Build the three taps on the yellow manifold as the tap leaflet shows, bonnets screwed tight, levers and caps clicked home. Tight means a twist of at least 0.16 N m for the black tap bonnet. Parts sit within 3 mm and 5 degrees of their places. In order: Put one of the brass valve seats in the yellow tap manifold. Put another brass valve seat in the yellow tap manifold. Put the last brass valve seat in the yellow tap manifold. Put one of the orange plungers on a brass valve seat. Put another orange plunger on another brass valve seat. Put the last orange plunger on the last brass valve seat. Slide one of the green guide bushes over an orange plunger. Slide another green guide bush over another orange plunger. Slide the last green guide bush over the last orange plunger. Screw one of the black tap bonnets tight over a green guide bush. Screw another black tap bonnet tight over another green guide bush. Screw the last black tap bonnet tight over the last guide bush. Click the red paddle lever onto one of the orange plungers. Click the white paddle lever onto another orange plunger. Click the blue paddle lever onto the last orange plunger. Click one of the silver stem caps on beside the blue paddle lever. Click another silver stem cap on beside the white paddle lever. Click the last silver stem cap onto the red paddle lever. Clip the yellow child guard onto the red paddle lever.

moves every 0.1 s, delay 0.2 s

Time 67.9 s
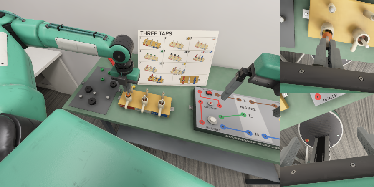C552 R571564293499600500591501458110e647524243 L484608341500600500597500475005e392542348 E525552

hold
L501500499
L501501500
L500503500
L500504500
L500504499
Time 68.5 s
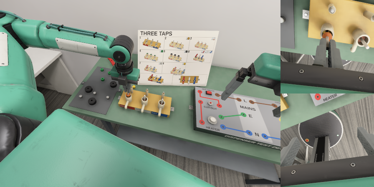C552 R571564293499600500591501458110e647524244 L484609342500600500597500475005e392542348 E525552

L500504499
L500504499
L500504499
L500504499
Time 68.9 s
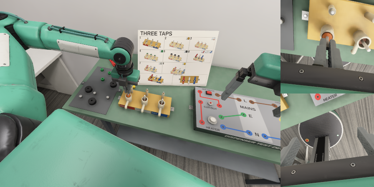C552 R571564293499600500591501458110e647524244 L484611342500600500597500475005e392543348 E525552

L499505499
L499505499
L500504499
L500503499
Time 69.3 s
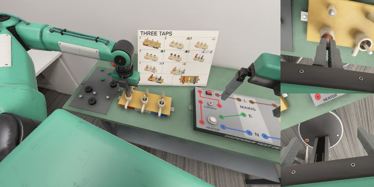C552 R571564293499600500591501458110e647524243 L484614342500600500597500475005e392545348 E525552

hold
hold
hold
L500499499500500500512
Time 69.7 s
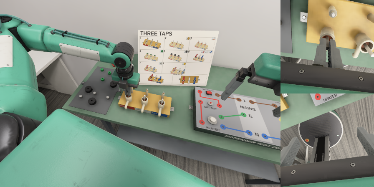C552 R571564293499600500591501458110e647524243 L484615342500600500597500475005e392545348 E525552

hold
hold
hold
L500494499
L500485498e500490499
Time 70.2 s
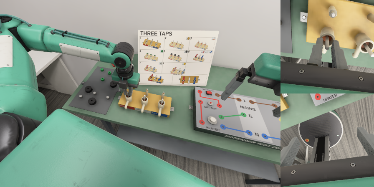C552 R571564293499600500591501458110e647524243 L484615342500600500597500475017e392545348 E525552

L498480500e499491498
L495481504e495494496
L488488510500500500514e489499492
L481495517e481502487
